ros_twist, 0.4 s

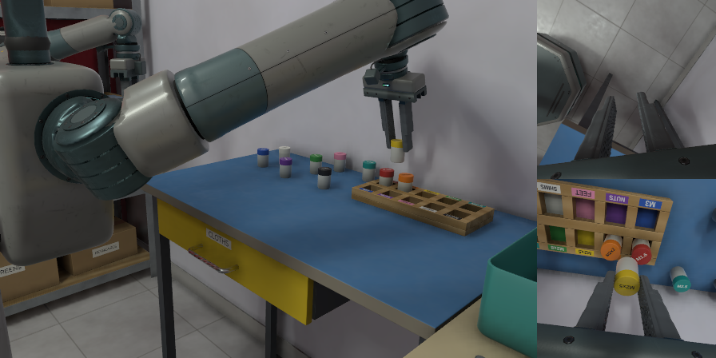R 751 -238 908, 31 0 -95, -1 100 0, 33. L 422 432 907, 0 0 -100, 77 64 0, 30. Base. Camera -170 -836 1155, 63 72 -30, 75 -66 1

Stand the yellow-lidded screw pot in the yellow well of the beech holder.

right_twist: {linear: {x: -0.006, y: -0.153, z: -0.045}, angular: {x: 0.00, y: 0.00, z: 0.00}}
right_gripper: {position: 0.029}
left_twist: {linear: {x: 0.000, y: -0.001, z: 0.001}, angular: {x: 0.00, y: 0.00, z: 0.00}}
left_gripper: {position: 0.030}
cmd_vel: {linear: {x: 0.000, y: 0.000}, angular: {z: 0.000}}
